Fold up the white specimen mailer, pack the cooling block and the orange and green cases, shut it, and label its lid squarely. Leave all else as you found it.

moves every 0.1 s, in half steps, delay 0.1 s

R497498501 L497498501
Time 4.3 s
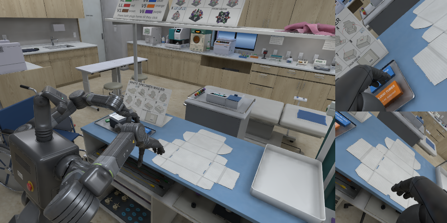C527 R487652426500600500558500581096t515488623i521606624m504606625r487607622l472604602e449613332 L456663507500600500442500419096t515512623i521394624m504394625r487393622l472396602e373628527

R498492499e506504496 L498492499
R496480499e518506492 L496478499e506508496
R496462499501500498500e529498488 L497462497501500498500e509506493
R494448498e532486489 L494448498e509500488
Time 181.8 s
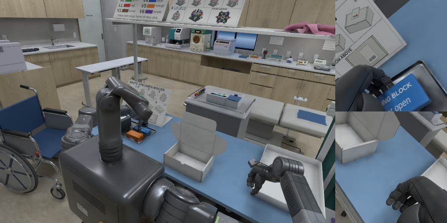C527 R598664397481598495516508598034t515522624i521571625m504571625r488572622l473574609e588625300 L466693557500600500449499414052t516487625i521419625m504419626r487419621l472423609e403631478

L498424499e489464500
L496424499
L498424499
L499426497
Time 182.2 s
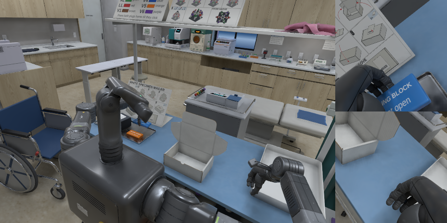C527 R598664397481598495516508598034t515522624i521571625m504571625r488572622l473574609e588625300 L466680557500600500449500414052t516487625i521419625m504419626r487419621l472423609e401626478

L501432498t499473494i499515498m500508498r501504500
L499450497
hold
L498494499
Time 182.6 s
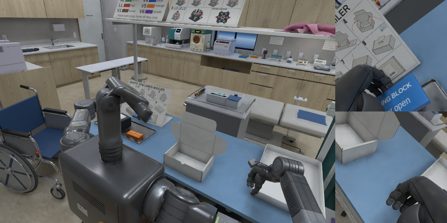C527 R598664397481598495516508598034t515522624i521571625m504571625r488572622l473574609e588625300 L466669557500600500449500414052t515486624i521419625m504419625r488418622l472423609e401621478

hold
hold
L505498455
L512496410500502500500
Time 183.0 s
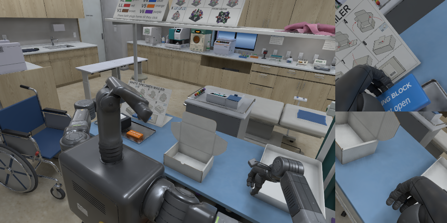C527 R598664397481598495516508598034t515522624i521571625m504571625r488572622l473574609e588625300 L466669555500600499449499414052t515486624i521419625m504419625r488418622l472423609e399621478

L516494379e430488476
L519492378500504500500
L526494381
L532496383500504500500
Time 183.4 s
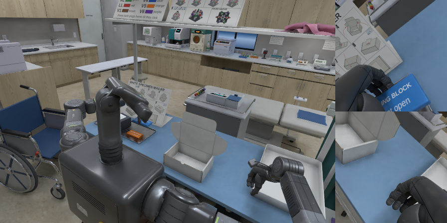C527 R597664397481598495516508598034t515522624i521571625m504571625r488572622l473574609e588625300 L469669535500600500448500415052t515486624i521419625m504419625r488418622l472423609e390620474

L536496387
R500498500 L543498388t501474495
L551498389498502499500e519494507
L558498392498504499500e535492514
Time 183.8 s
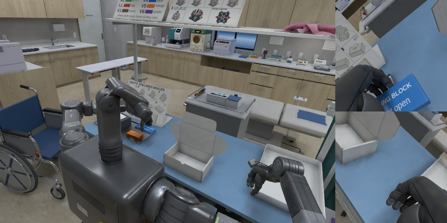C527 R598664397481598495516508598034t515522624i521571625m504571625r488572622l473574609e588625300 L477669514500600501447500415052t515486624i521419625m504419625r488418622l472423609e387620473

L564496399e548492519
L570498405e564498523
L579496415e585498525
L588498419e600498525
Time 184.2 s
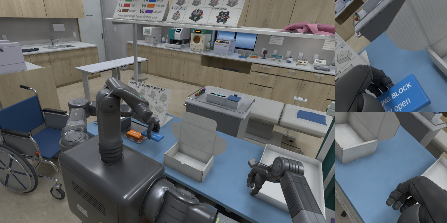C527 R598664397481598495516508598034t515522624i521571625m504571625r488572622l473574609e588625300 L490668495500600500446500416052t515486624i521419625m504419625r488419622l472423609e395619476

L594500428e610496520
L597498435e613496513
L600500439e621498505
L600502439e622500497
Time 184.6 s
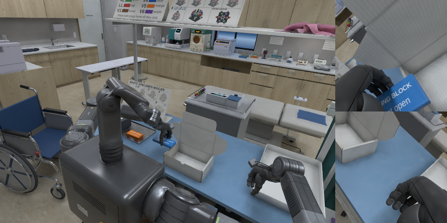C527 R598664397481598495516508598034t515522624i521571625m504571625r488572622l473574609e588625300 L509668482500600500445500416052t515486624i521419625m504419625r488419622l472423609e415618480

L601504441e618502489
L602500444e618502480
L602506448e614504472
L596514454
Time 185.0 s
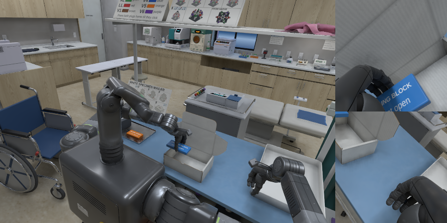C527 R598664397481598495516508598034t515522624i521571625m504571625r488572622l473574609e588625300 L530670471500600500445500416052t515486624i521419625m504419625r488419622l472423609e438618479

L567536473
L532556491
L504570506
L497572507e501540496
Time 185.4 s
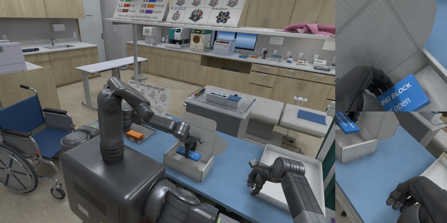C527 R598664397481598495516508598034t515522624i521571625m504571625r488572622l473574609e588625300 L542679466500600500445500416052t515486624i521419625m504419625r488419622l472423609e453624475

L496574505e504536495
L500570500e507532494
L498558499
L498536499
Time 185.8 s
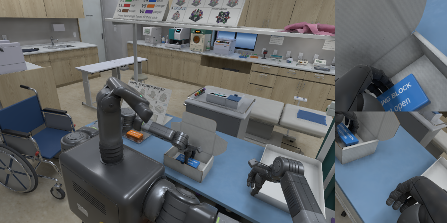C527 R598664397481598495516508598034t515522624i521571625m504571625r488572622l473574609e588625300 L542692467500600500445500416052t515486624i521419625m504419625r488419622l472423609e454630474

L496520499
L497512501t501480497i500511499m500506499r500503500
Lt500493500i500504500m500502500r500501500
Lt500501500i500499500m500499500r500499500l500499500
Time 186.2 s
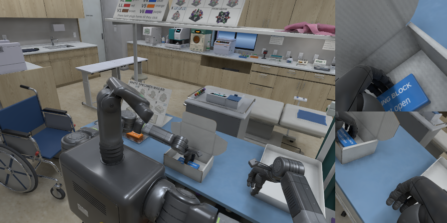C527 R598664397481598495516508598034t515522624i521571625m504571625r488572622l473574609e588625300 L542697467500600500445500416053t515487624i521419625m504419625r488418622l472423609e454633473

Lt500501500i500499500l500498500
Lt500501500i500498500m500498500r500498500l500497500
Lt500501500i500498500m500497500r500497500l500497500
Lt500506500i500495500m500494500r500494500l500493500
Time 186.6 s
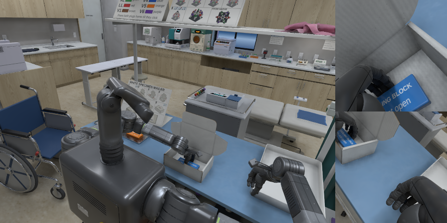C527 R598664397481598495516508598034t515522624i521571625m504571625r488572622l473574609e588625300 L542697467500600500445500416058t515490625i521417625m504417625r488417622l472421609e454633473

Li500495500l500489500
Li500497500m500498500
Lt500501500l501497500
hold
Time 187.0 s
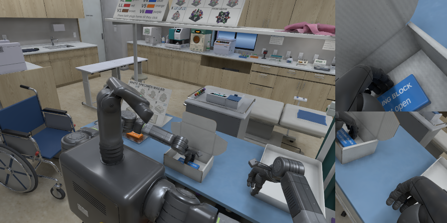C527 R598664397481598495516508598034t515522624i521571625m504571625r488572622l473574609e588625300 L542697467500600500445500416068t515495625i521412625m504412625r488411622l473410609e454633473

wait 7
L496498500
hold
hold
hold
L498464499
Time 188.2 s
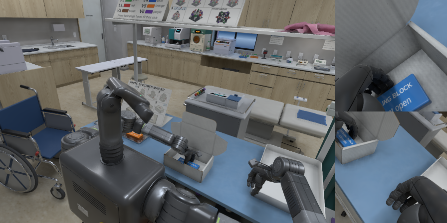C527 R598664397481598495516508598034t515522624i521571625m504571625r488572622l473574609e588625300 L541697467500600500445500416068t515495625i521412625m504412625r488411622l473410609e454633473

L498432499
L496406499
L493408495e498448506
L493408495e499446504
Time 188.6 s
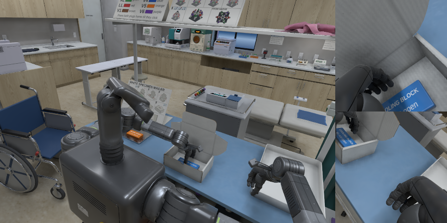C527 R598664397481598495516508598034t515522624i521571625m504571625r488572622l473574609e588625300 L541687467500600500445500416067t515495625i521412625m504412625r488411622l473410609e453629474

L487414495i500499500m500499500r500499500l500499500e491450505
L453436509e459466516
L417462529e421480526
L392482549e393490531
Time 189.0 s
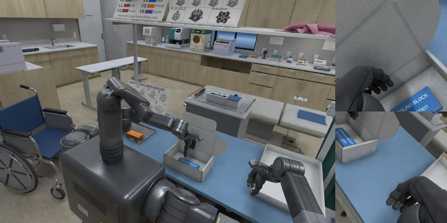C527 R598664397481598495516508598034t515522624i521571625m504571625r488572622l473574609e588625300 L539671467500600500445500416068t515495625i521412625m504412625r488411622l473410609e450619476

L389490557e385496525
L391496558e384500516
L395494557e383498507
L395496559e380500499
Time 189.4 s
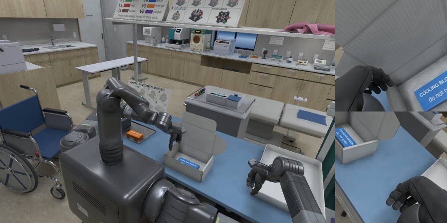C527 R597664397481598495516508598034t515522624i521571625m504571625r488572622l473574609e588625300 L518669477501600500445500416068t515495625i521412625m504411625r488411622l473410609e428618481

L395498564e385502491
L400498568e390502484
L403498571e397504478
L405500576e399502473
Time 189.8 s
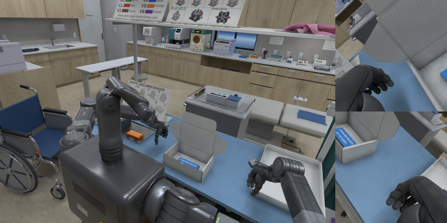C527 R598664397481598495516508598034t515522624i521571625m504571625r488572622l473574609e588625300 L496668490500600500445500416068t515495625i521412625m504411625r488411622l473410609e400619478

L407500581
L412502585500498500500
L418504588
L421504591500496500500
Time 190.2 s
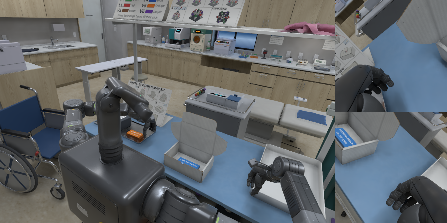C527 R598664397481598495516508598034t515522624i521571625m504571625r488572622l473574609e588625300 L478669505500600500446500416068t515495625i521412625m504411625r488411622l473410609e385620472

L425504595
L429506597502496501500
L430506599e486498492
L434508601500496500500e498496499
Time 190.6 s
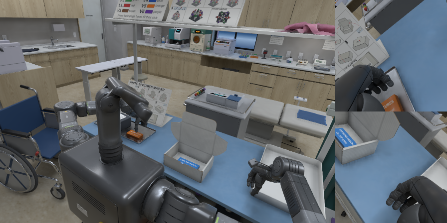C527 R598664397481598495516508598034t515522624i521571625m504571625r488572622l473574609e588625300 L466670521500600500447500415068t515495625i521412625m504411625r488411622l473410609e380621469

L442506597
L461506566
hold
L497500501502498501500
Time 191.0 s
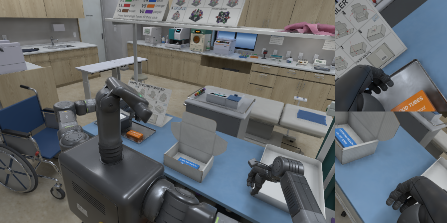C527 R597664397481598495516508598034t515522624i521571625m504571625r488572622l473574609e588625300 L454671539500600499449499414068t515495625i521412625m504411625r488411622l473410609e380620469

L501496498
hold
hold
hold
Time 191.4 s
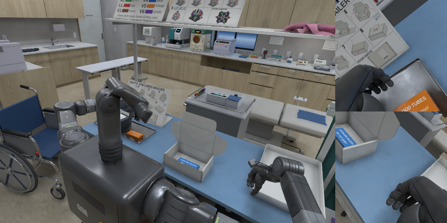C527 R598664397481598495516508598034t515522624i521571625m504571625r488572622l473574609e588625300 L454672539500600500449500414068t515495625i521412625m504411625r488411622l473410609e380620469

hold
R502500501 L503500499
hold
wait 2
L501522498
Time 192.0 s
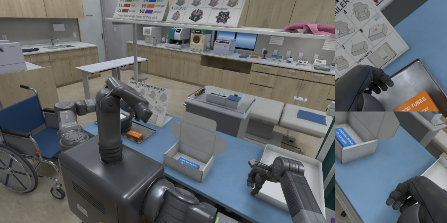C527 R598664397481598495516508598034t515522624i521571625m504571625r488572622l473574609e588625300 L455672539500600500449500414068t515495625i521412625m504411625r488411622l473410609e380620469

L503546499
L503564499
L504564500
L503564499
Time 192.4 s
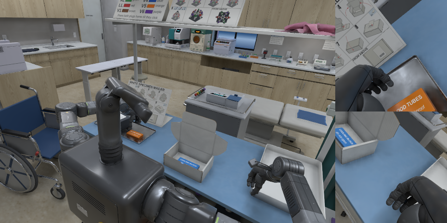C527 R598664397481598495516508598034t515522624i521571625m504571625r488572622l473574609e588625300 L455679539500600500449500414068t515495625i521412625m504411625r488411622l473410609e381623470

L501562498
L498564499
L499560497
L501540498
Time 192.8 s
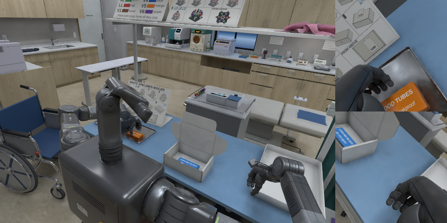C527 R598664397481598495516508598034t515522624i521571625m504571625r488572622l473574609e588625300 L455692539500600500449500414068t515495625i521412625m504411625r488411622l473410609e382627470

hold
hold
Lt500498500i500502500m500503500r500503500l500502500
Lt500493500i500508500m500508500r500508500l500507500
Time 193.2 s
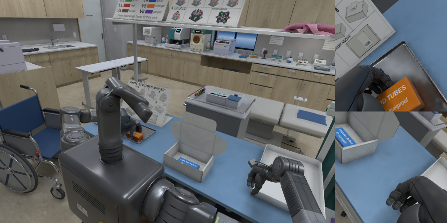C527 R598664397481598495516508598034t515522624i521571625m504571625r488572622l473574609e588625300 L456697539500600500449500414068t515495625i521412625m504411625r488411622l473410609e383628471

Lt500489500i500512500m500512500r500512500l499510500
Lt500489500i500511500m500510500r500511500
L498498499t500502500i500501500m500502500r500505500l500502499
Lt500491499i500503499m500501499r500501500l500502500
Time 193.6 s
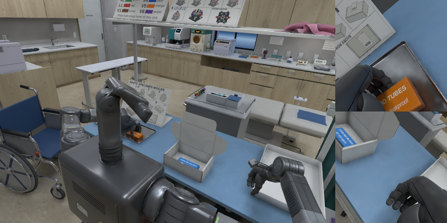C527 R598664397481598495516508598034t515522624i521571625m504571625r488572622l473574609e588625300 L456697539500600500449500414053t515489625i521421626m504421626r488421622l472421609e383628471

Lt501480497i500507499m500503499r500501500
Lt501472494i500512498m500505498r500503499
Lt501474495m501506498
Lt500473495i499516498m501510498l500503500
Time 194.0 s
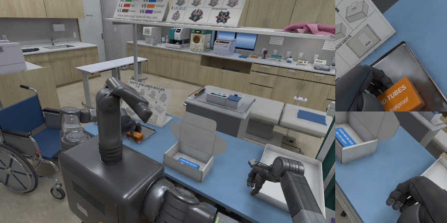C527 R598664397481598495516508598034t515522624i521571625m504571625r488572622l473574609e588625300 L455697539500600500449500414051t516486624i521421625m504420625r488421622l472423609e383628471

Lt500474495
Ll500501500
Ll501501500
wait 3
L500494500
L500472500e499484502
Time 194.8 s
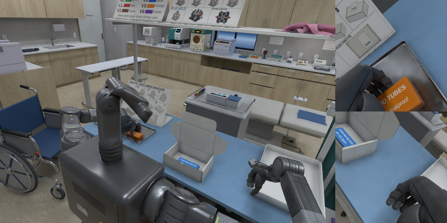C527 R598664397481598495516508598034t515522624i521571625m504571625r488572622l473574609e588625300 L455697539500600500449500414050t516486624i521421625m504421625r487421621l473424609e383628471

L500446500t499473494
L500428500
R499498497 L499424497
L500424500
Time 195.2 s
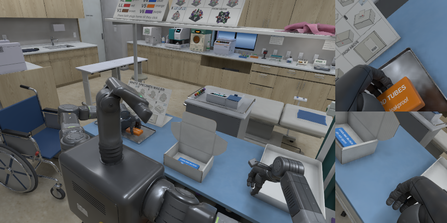C527 R598664397481598495516508598034t515522624i521571625m504571625r488572622l473574609e588626300 L455685539500600500450500414050t516487624i521421625m504421625r487421621l473424609e382624470

L500426500
L500428500
L498432499t499473495i500515498m500508499l499500500
L498452499
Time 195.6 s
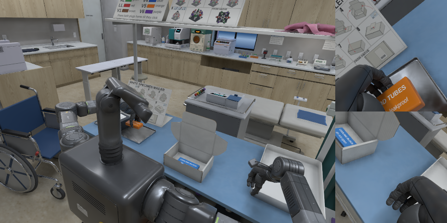C527 R598664397481598495516508598034t515522624i521571625m504571625r488572622l473574609e588625300 L455673539500600500449500414050t516487624i521421625m504421625r487421621l473424609e381622470

hold
hold
hold
L522498461500502500500
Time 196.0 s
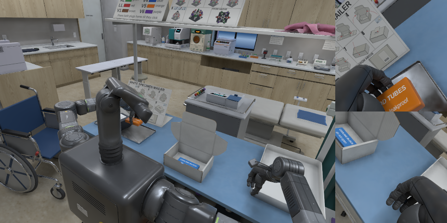C527 R598664397481598495516508598034t515522624i521571625m504571625r488572622l473574609e588625300 L455669539500600500449500414050t515487624i521422626m504421626r487421621l472423609e381620470

L545496421e491492494
L561494395500504500500
L565494397500504500500
L568498400
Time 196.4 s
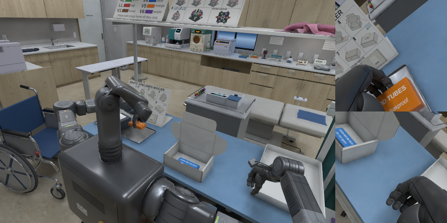C527 R598664397481598495516508598034t515522624i521571625m504571625r488572622l473574609e588625300 L464669525500600500448500415050t515487624i521422626m504421626r487421621l472423609e380619469

L571498403500504500500
L574498407e543494522
L578498408498504499500e552492525
L580496413e564492528
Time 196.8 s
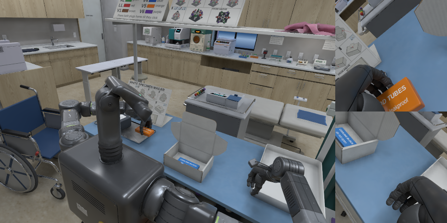C527 R598664397481598495516508598034t515522624i521571625m504571625r488572622l473574609e588625300 L478669507500600500446500416050t515487624i521422626m504421626r487421621l472423609e385620472

L583498417e579496529
L589496422
L592498427
L595498430500502500500
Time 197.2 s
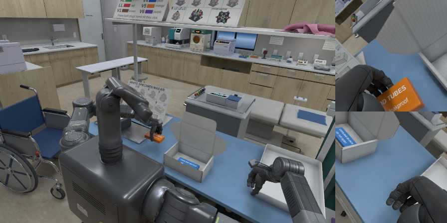C527 R598664397481598495516508598034t515522624i521571625m504571625r488572622l473574609e588625300 L497668489500600500446500416050t515487624i521422626m504421626r487421621l472423609e404618479

L598500433e618496513
L599502436e616494506
L599500441e620496496
L601502441e621500488
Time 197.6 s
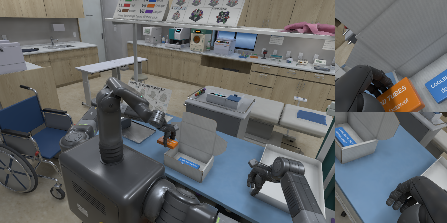C527 R598664397481598495516508598034t515522624i521571625m504571625r488572622l473574609e588625300 L517669477500600500445500417050t515487624i521422626m504421626r487421621l472423609e427618481

L602504444e615504481
L602506448e614506472
L596512454e603510468
L565530472e572518475
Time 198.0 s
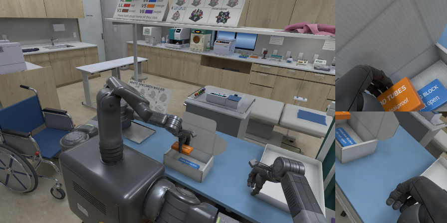C527 R598664397481598495516508598034t515522624i521571625m504571625r488572622l473574609e588625300 L535670468499600500445499417050t515487624i521422626m504421626r487421621l472423609e444618478

L528548494e533526487
L504558506
L497558507
L499560504
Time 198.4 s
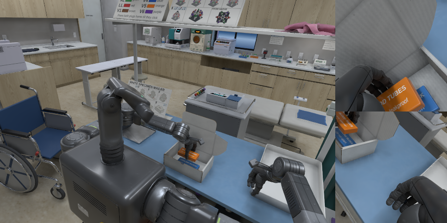C527 R598664397481598495516508598034t515522624i521571625m504571625r488572622l473574609e588625300 L542680467499600500445499417050t515487624i521422626m504421626r487421621l472423609e453623475

L499558502
L500548500
L497532501
L497520501
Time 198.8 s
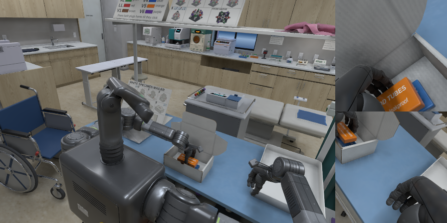C527 R598664397481598495516508598034t515522624i521571625m504571625r488572622l473574609e588625300 L542691467500600500445500417050t515487624i521422626m504421626r487421621l472423609e454630474

L496514500t500479496i500511498m500506498r501502500l500501500
Lt500493500i500504500m500502500r500501500
Lt500501500i500499500m500499500r500499500l500499500
Lt500501500i500499500m500499500r500499500l500498500
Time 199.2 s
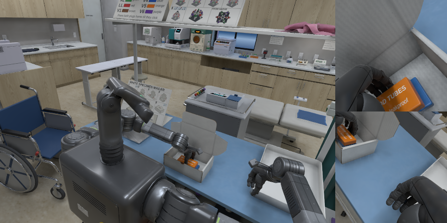C527 R598664397481598495516508598034t515522624i521571625m504571625r488572622l473574609e588625300 L542693467500600500445500417054t515489625i521420626m504420626r488420622l472423609e453632474

Lt500501500i500498500m500498500r500498500l500497500
Lt500502500i500498500m500497500r500497500l500497500
Lt500505500i500495500m500495500r500494500l500493500
Li500494500m500494500r500494500l500490500
hold
